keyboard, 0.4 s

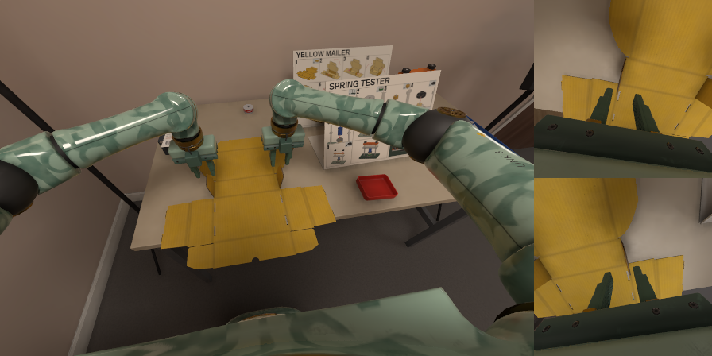R 41 452 409, -2 100 -1, 99 2 16, 35. L -185 452 364, 3 100 1, 99 -3 15, 35. Base. Head -9 53. Camera 571, 0 80 60, 100 0 0

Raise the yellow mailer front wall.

R> r3 L> r3
